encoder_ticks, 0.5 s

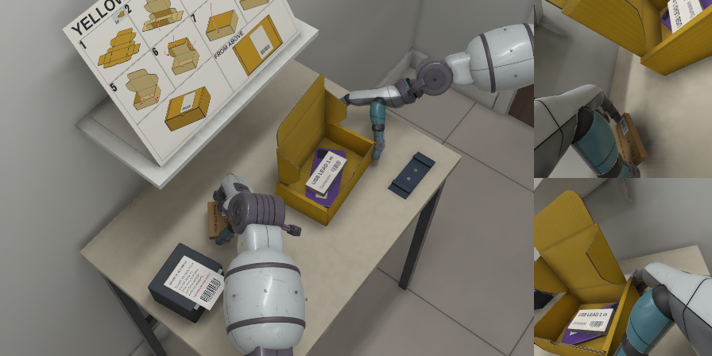R joints 123 54 -103 97 127 -16 22, 825 -100 38, -12 81 -57, 99 15 0, 119, tips 21 -20 147, 30 137 149, 6 131 154. L joints 111 49 -73 96 54 -59 -4, 910 246 53, 34 34 -88, -71 70 0, 57, tips 21 -4 153, 22 -109 155, 9 -55 81. Torso joints 283. Base. Camera 323 661 1338, 38 -37 -85, -75 -66 -5
3447,2662,876,3153,3498,1861,2295,119,21,-20,147,30,137,149,6,131,154,3311,2605,1221,3139,2661,1377,2007,57,21,-4,153,22,-109,155,9,-55,81,283,0,0,2048

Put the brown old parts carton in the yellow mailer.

3449,2662,874,3152,3497,1858,2297,119,20,-14,149,30,129,152,6,123,155,3320,2684,1226,3343,2675,1328,2060,42,21,-15,153,23,-98,155,9,-56,78,282,0,0,2048
